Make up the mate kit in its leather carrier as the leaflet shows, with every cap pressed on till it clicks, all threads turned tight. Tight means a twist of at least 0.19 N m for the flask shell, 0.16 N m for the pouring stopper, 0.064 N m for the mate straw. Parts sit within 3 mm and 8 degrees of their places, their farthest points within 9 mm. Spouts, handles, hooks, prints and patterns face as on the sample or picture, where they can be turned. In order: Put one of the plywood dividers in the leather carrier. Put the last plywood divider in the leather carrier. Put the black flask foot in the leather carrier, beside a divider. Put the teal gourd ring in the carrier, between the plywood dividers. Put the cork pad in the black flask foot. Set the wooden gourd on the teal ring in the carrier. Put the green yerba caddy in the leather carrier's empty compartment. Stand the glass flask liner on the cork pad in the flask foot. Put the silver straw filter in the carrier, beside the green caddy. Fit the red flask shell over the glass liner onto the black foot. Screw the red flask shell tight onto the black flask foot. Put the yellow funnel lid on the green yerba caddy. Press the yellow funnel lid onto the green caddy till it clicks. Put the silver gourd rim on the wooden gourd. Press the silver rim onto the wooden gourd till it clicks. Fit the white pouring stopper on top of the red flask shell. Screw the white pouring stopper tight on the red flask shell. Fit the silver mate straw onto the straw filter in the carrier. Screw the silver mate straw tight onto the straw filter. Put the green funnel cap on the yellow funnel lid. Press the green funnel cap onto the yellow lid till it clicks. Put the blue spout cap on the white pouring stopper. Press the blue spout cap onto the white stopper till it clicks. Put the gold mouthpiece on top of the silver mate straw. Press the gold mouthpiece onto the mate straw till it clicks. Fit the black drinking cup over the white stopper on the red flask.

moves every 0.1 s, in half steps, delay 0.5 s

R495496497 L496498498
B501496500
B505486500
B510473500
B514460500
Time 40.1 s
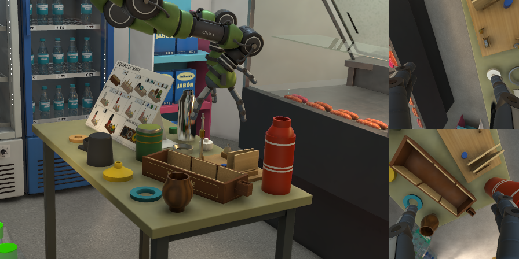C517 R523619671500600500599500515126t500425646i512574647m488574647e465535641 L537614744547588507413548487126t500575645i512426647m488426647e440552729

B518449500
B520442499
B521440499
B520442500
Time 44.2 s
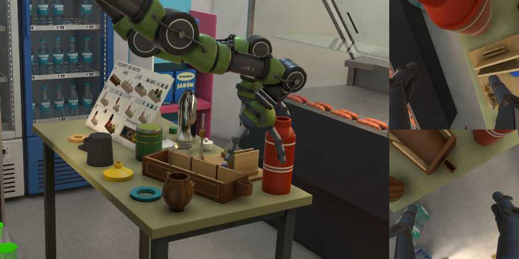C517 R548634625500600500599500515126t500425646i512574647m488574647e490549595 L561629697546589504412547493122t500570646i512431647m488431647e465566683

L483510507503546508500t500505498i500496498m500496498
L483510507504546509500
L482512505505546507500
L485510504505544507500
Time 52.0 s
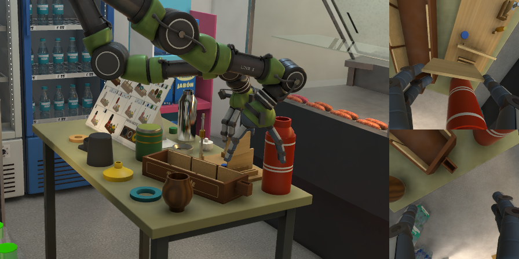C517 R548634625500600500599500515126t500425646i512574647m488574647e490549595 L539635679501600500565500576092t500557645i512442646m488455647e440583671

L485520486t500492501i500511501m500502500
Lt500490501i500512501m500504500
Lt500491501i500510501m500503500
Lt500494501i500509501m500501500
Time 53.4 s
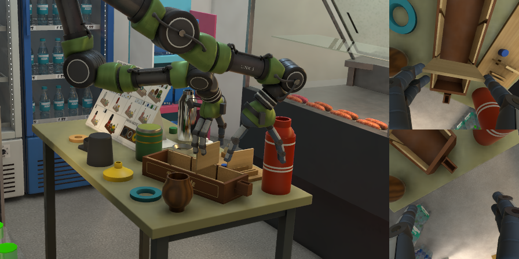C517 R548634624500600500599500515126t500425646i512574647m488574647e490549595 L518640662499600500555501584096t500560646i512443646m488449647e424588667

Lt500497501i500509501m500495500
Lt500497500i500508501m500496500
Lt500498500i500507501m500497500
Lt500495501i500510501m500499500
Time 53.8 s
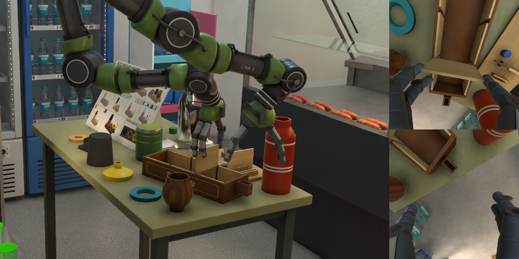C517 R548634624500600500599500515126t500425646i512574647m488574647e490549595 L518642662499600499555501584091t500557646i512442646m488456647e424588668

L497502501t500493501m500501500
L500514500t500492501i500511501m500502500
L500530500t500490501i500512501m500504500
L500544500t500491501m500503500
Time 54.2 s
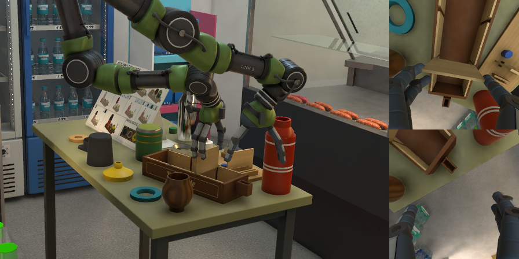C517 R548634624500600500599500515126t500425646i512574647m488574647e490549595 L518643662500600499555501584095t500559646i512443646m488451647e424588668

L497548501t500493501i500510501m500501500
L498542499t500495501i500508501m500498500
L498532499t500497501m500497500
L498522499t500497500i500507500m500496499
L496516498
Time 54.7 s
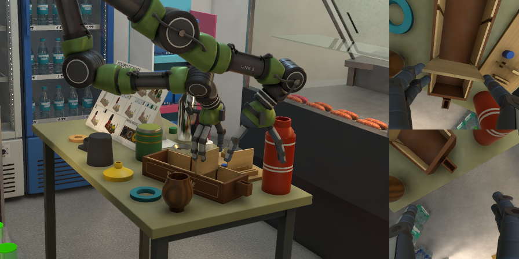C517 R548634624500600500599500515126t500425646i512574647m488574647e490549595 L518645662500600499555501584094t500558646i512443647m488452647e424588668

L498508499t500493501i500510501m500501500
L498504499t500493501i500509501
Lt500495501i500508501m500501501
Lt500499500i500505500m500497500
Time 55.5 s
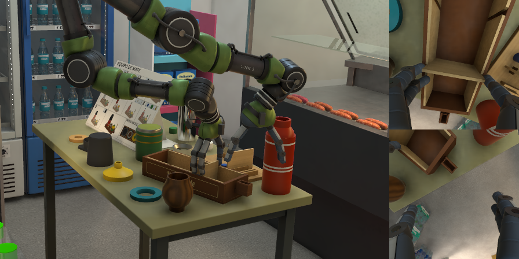C517 R548634624500600500599500515126t500425646i512574647m488574647e490549595 L518655662500600499555501584095t500559645i512443646m488450647e425588668

Lt500501500i500498500m500499500
Lt500503500i500497500m500497500
Lt500504500i500497500m500496500
Lt500508500i500493500m500486500
Lt500505500m500483499
Li500497500m500484499
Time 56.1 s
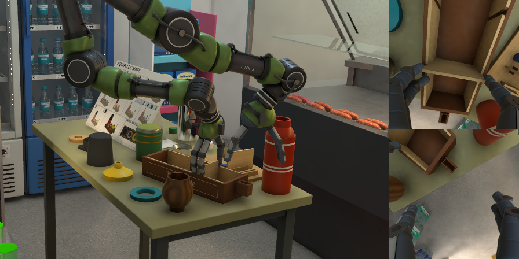C517 R548634624500600500599500515126t500425646i512574647m488574647e490549595 L518655662499600499555501584097t500560645i512442646m488449647e425588668

Lm500494499
Lm500501500
L498488499
L498468499m500503500
L498454499
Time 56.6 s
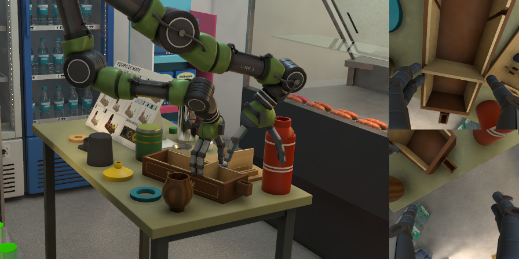C517 R548634624500600500599500515126t500425646i512574647m488574647e490549595 L518655662499600499555501584114t500567645i512435646m488437647e425588668

L498452499
L497462501
hold
hold
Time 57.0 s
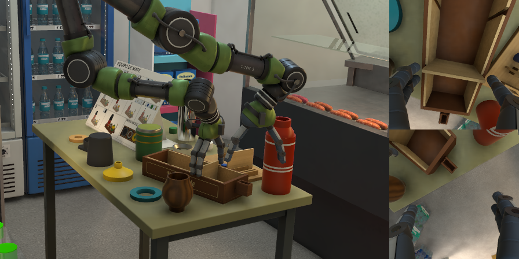C517 R548634624500600500599500515126t500425646i512574647m488574647e490549595 L518655662499600499555501584117t500567645i512434646m488433646e425588668

hold
hold
hold
L500492500500494500500t500495500i500505500m500505500
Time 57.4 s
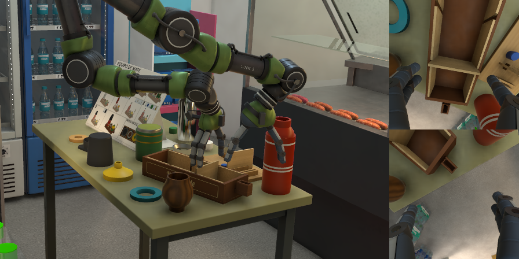C517 R548634624500600500599500515126t500425646i512574647m488574647e490549595 L518648662500600499555501584116t500567645i512434646m488435646e424588668

L502484501499486502500t500487500i500513500m500513500
L504480506500474504500t500487500i500513500m500513500
L508480511499464506500t500487500i500513500m500513500
L510486516499458506500t500487500i500513500m500513500
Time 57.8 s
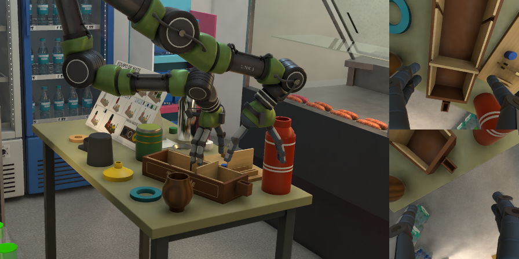C517 R548634624500600500599500515126t500425646i512574647m488574647e490549595 L518647662499600499555501584116t500567645i512434646m488435646e424588668

L515492519499454506500t500487500i500513500m500513500
L515498523499452506500t500488500i500513500m500513500
L517502524499452506500t500488500i500512500m500512500
L517504524497452505500t500488500i500512500m500512500
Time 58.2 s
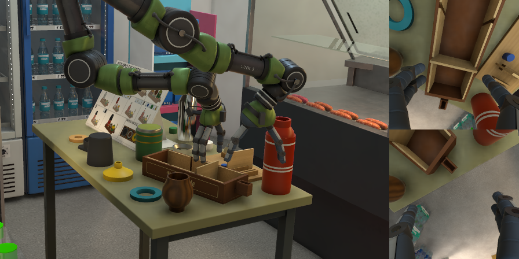C517 R548634624500600500599500515126t500425646i512574647m488574647e490549595 L518645663499600499549502587094t500556645i512445646m488446646e426588667

L518506522497452505500t500488500i500512500m500512500
L518508522496452504500t500488500i500512500m500512500
L519510521496452503500t500488500i500511500m500511500
L519510521496452503500t500498500i500501500m500501500
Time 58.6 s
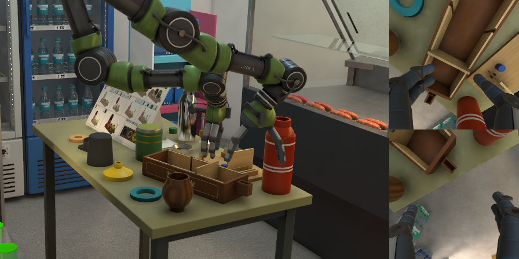C517 R548634624500600500599500515126t500425646i512574647m488574647e490549595 L521644666495600497524504597064t500541645i512460646m488461646e433585667

L520508519497452501500t500494498i500505499m500504499
L520508519497454501500t500499500i500502500m500501500
L518508518497454501500t500495499i500504499m500504499
L516506517497452501500t500492497i500506498m500506498
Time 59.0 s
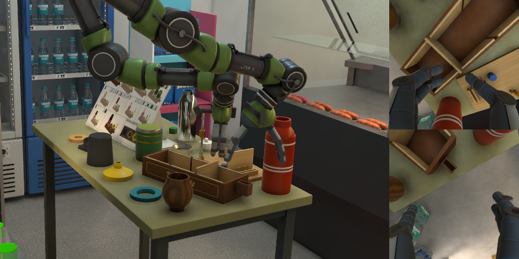C517 R548634624500600500599500515126t500425646i512574647m488574647e490549595 L524645670494600494496506600035t500526645i512475646m488475646e442582667

L516506517497452501500t500501500i500499500m500499500
L516504517497452501500t500498500i500502500m500502500
L514504516497452501500t500503503i500500502m500500502
L515502514498452499500t500499500i500501500m500501500
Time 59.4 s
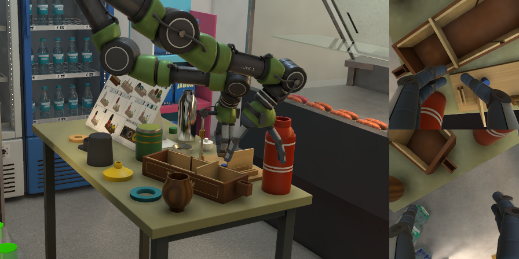C517 R548634624500600500599500515126t500425646i512574647m488574647e490549595 L528647673495599490468508594022t500519645i512480646m488480646e450577669

L513502513498452499500t500501501i500500501m500500501
L513502513498452499500
L514500512498452499500
L513500511498452499500
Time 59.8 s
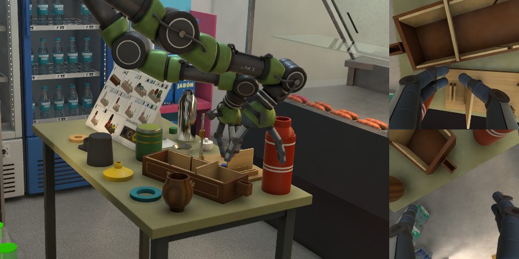C517 R548634624500600500599500515126t500425646i512574647m488574647e490549595 L531648676497599488443509582017t500517644i512483645m488483645e458573671

L513498511500452500500
L511498510501452498500
L508496511501454498500
L507496508501458498500
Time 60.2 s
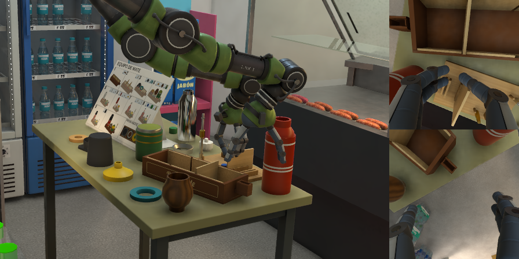C517 R548634625500600500599500515126t500425646i512574647m488574647e490549595 L534649678501599486422510562017t500517645i512483647m488483647e463568674

L505494507498462499500
L504496504498470499500
L503496504500480500500
L499496502500490500500
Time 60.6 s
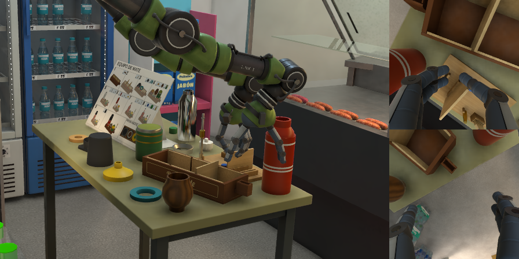C517 R548634625500600500599500515126t500425646i512574647m488574647e490549595 L537650681506599487408510537017t500517645i512483647m488483647e468564677

hold
L496496500500498500500
L496496498
hold
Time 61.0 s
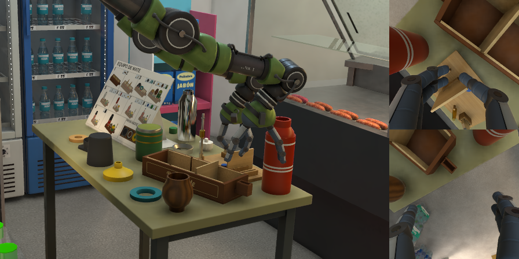C517 R548634625500600500599500515126t500425646i512574647m488574647e490549595 L539649682509599489402511515017t500517645i512483647m488483647e469562679

hold
hold
L498496499500494500500
L499496502500486500500
L502494505501474498500
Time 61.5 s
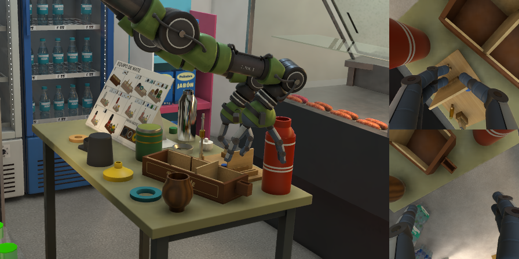C517 R548634625500600500599500515126t500425646i512574647m488574647e490549595 L539649683509599489401510510017t500517645i512483647m488483647e470562679

L504494506501466498500
L505492507500458500500
L504492509500454500500
L504490509502452501500
L503492508502452501500
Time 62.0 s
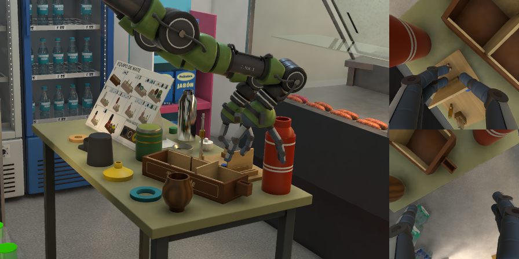C517 R548634625500600500599500515126t500425646i512574647m488574647e490549595 L539649683510599490401510505017t500517645i512483647m488483647e470561679

L504490506502452501500
L503490508500452500500
L503488508500454500500
L502488510499454502500
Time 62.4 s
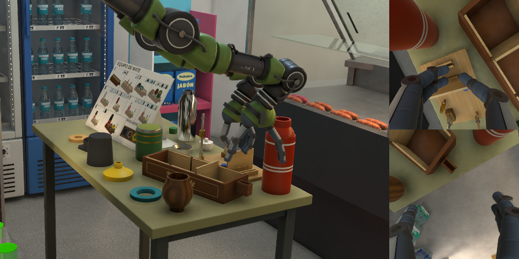C517 R548634625500600500599500515126t500425646i512574647m488574647e490549595 L541648684512599493402511481017t500517645i512483647m488483647e470561681

L503488508499454502500
L502488510501452503500
L502490510501452503500
L502488510501452503500
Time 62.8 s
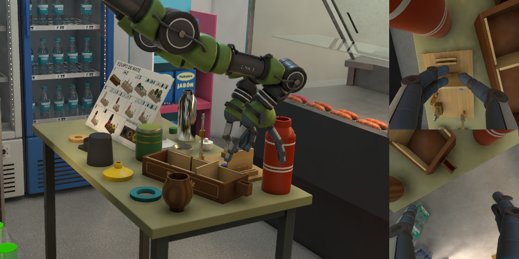C517 R548634625500600500599500515126t500425646i512574647m488574647e490549595 L542647686513599498412510454017t500517645i512483647m488483647e469562683

L500488509499452502500
L500488509499454502500
L497490510499454502500
L499490511499454502500
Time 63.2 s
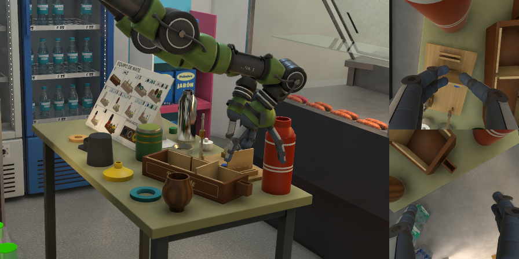C517 R548634625500600500599500515126t500425646i512574647m488574647e490549595 L543645688512599501428509432017t500517645i512483647m488483647e467564684

L499490511499452502500
L499492511496452503500
L499492511496452503500
L499492511496454503500
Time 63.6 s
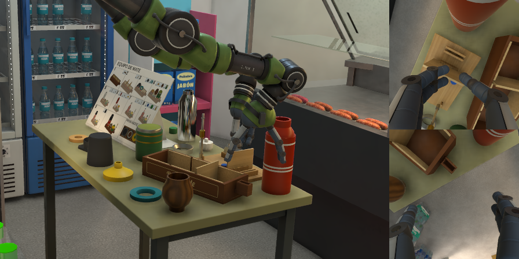C517 R548634625500600500599500515126t500425646i512574647m488574647e490549595 L544644690509599504449508414017t500517645i512483647m488483647e465566686

L497494510497454501500
L497496510497452501500
L496498512497452501500
L496500512496452503500
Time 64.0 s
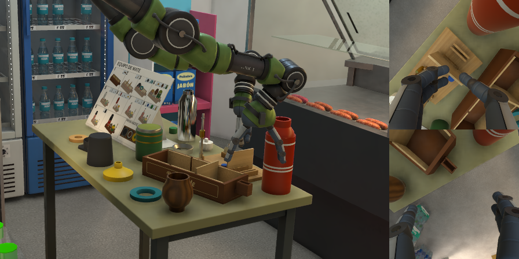C517 R548634625500600500599500515126t500425646i512574647m488574647e490549595 L544643692506600505475507403017t500517645i512483647m488483647e462568687

L496502512496454503500
L497504510495454502500
L497508510496454500500
L496512507496454500500
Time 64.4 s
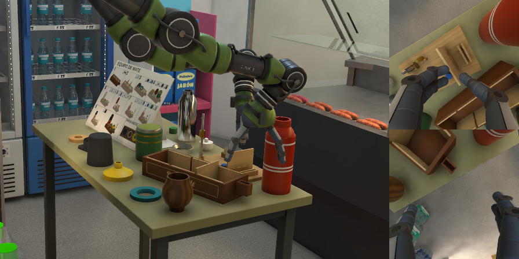C517 R548634625500600500599500515126t500425646i512574647m488574647e490549595 L544642694503600505503505400017t500517645i512483647m488483647e459571687

L496516504496458500500
L496516503496462498500
L495516502496472498500
L497510501498480499500
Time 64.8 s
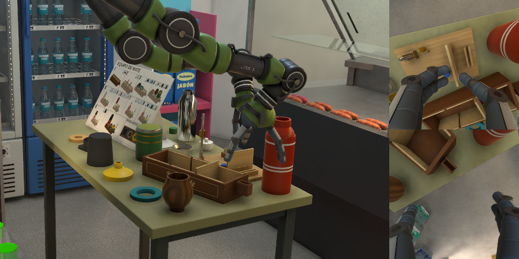C517 R548634625500600500599500515126t500425646i512574647m488574647e490549595 L544643696501600503530503405017t500517645i512483647m488483647e456573688

L498506499
hold
hold
hold
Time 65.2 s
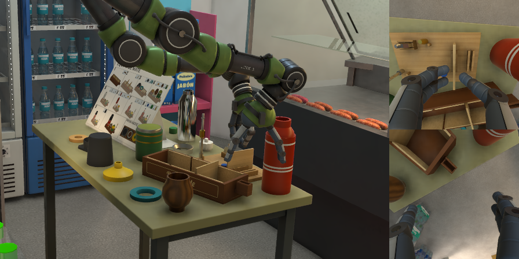C517 R548634625500600500599500515126t500425646i512574647m488574647e490549595 L543646697500600500553500415017t500517645i512483647m488483647e452575688

L496508498
L496518498
L497530496
L499534497
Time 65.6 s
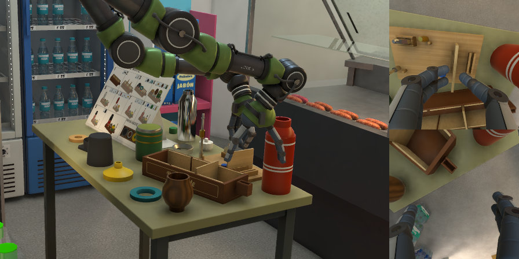C517 R548634625500600500599500515126t500425646i512574647m488574647e490549595 L544647697500600500558500419017t500517645i512483647m488483647e451576687

L499532497
L498524499
hold
hold
hold
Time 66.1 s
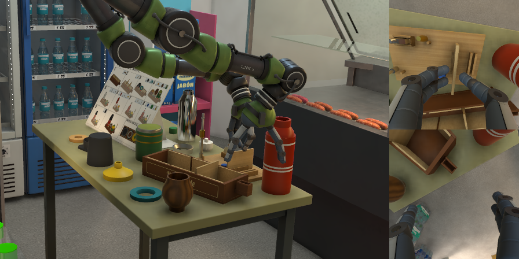C517 R548634625500600500599500515126t500425646i512574647m488574647e490549595 L543650697500600500558500419017t500517645i512483647m488483647e451576688

hold
L496500498t500495500i500505500m500505500
hold
L497502496t500495500i500506500m500506500
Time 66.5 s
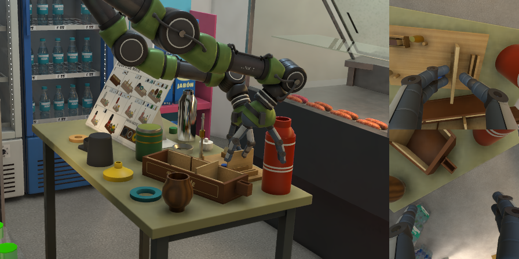C517 R548634625500600500599500515126t500425646i512574647m488574647e490549595 L544655697500600500558500419017t500517645i512483647m488483647e453574688

L499500497t500495500i500506500m500506500
Lt500495500i500506500m500506500
Lt500495500i500506500m500506500
Lt500497499i500503499m500503499
Lt500492496i500506497m500506497
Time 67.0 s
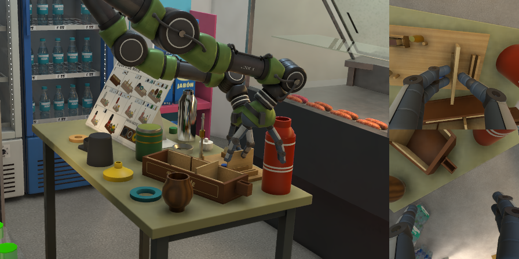C517 R548634625500600500599500515126t500425646i512574647m488574647e490549595 L543655697500600500558500419013t500515646i512485647m488485647e453575688

Lt500488493i500509495m500509495
Lt500487493i500510495m500510495
Lt500487494i500511495m500511495
L496494498
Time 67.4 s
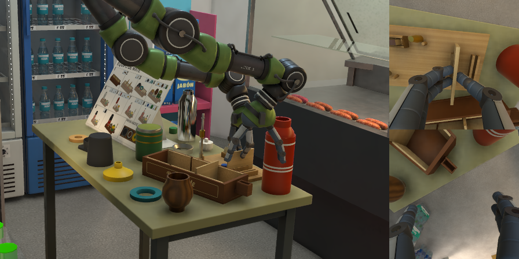C517 R548634625500600500599500515126t500425646i512574647m488574647e490549595 L544656697500600500558500419002t500510646i512491648m488491648e453574688

L496480498
L496464498
L495446497500498500500
L489434495500496500500
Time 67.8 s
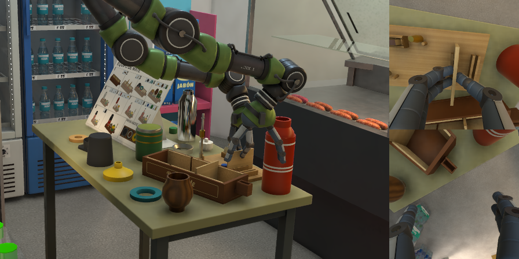C517 R548634625500600500599500515126t500425646i512574647m488574647e490549595 L544656697500600500558500419000t500509645i512492647m488492647e453574688

L465428485500492500500
L435430474500486500500
L406444464500484500500
L389458458499482502500
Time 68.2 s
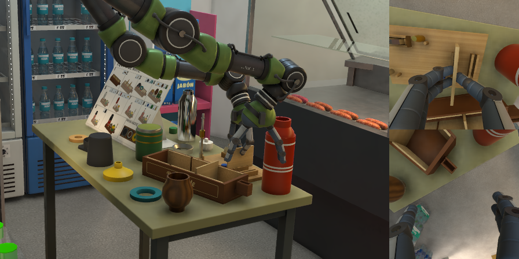C517 R548634625500600500599500515126t500425646i512574647m488574647e490549595 L543652697500600500558500419000t500509645i512492647m488492647e452575688

L379474456501482503500
L377484455499482502500
L378492453500482500500
L383498453500482500500
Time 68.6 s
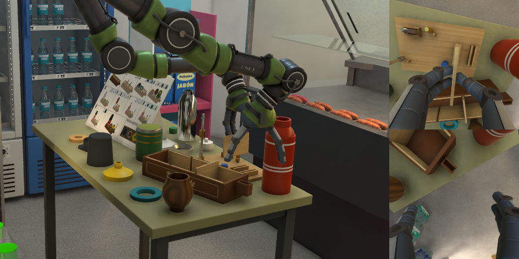C517 R548634625500600500599500515126t500425646i512574647m488574647e490549595 L539642695501600500561500421000t500509645i512492647m488492647e444580685

L393508456500484500500
L410516462499486502500
L437524473499490502500
L463526484
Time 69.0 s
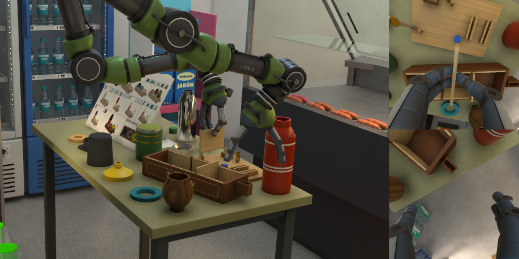C517 R548634625500600500599500515126t500425646i512574647m488574647e490549595 L517636687500600500570500429000t500509645i512492647m488492647e424588679

L484518492
hold
hold
L498500499
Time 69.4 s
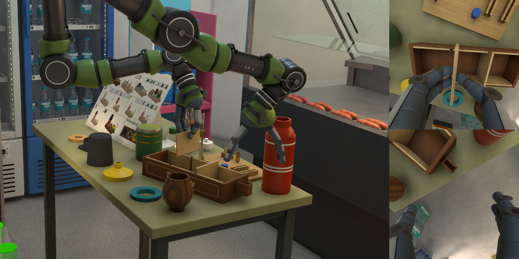C517 R548634624500600500599500515126t500425646i512574647m488574647e490549595 L500638680500600500577500436000t500509645i512492647m488492647e403591673

hold
hold
hold
hold
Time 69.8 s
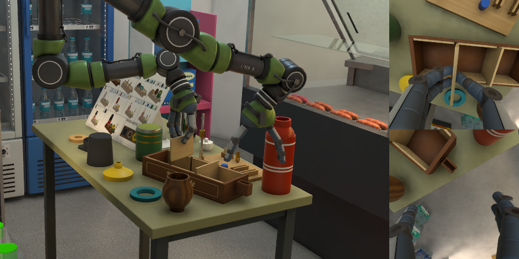C517 R548634625500600500599500515126t500425646i512574647m488574647e490548595 L497641679500600500578500437000t500509645i512492647m488492647e398591672

L501498498
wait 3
L498500499504500502500
L498504499507500504500
L498510499509500504500
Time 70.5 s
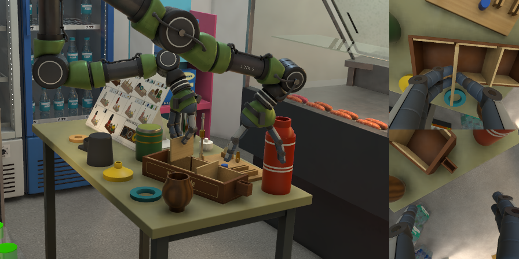C517 R548634625500600500599500515126t500425646i512574647m488574647e490549595 L497641679500600500578500437000t500509645i512492647m488492647e398591672

L498514499
L498516499
L498516499
hold
hold
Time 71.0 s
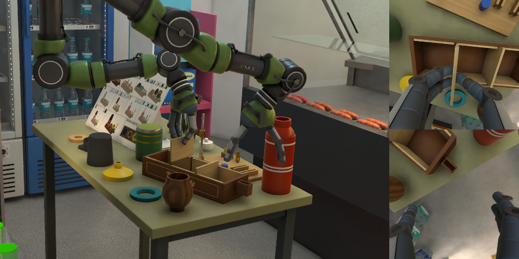C517 R548634625500600500599500515126t500425646i512574647m488574647e490549595 L497642679499600502578502437000t500509645i512492647m488492647e399591672

L497502501
hold
hold
hold
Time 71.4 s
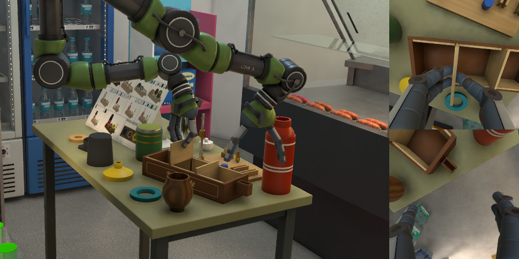C517 R548634624500600500599500515126t500425646i512574647m488574647e490549595 L497644679497600504578505437000t500509645i512492647m488492647e399591672

L498514499
L498530499
L498546499
L498548499
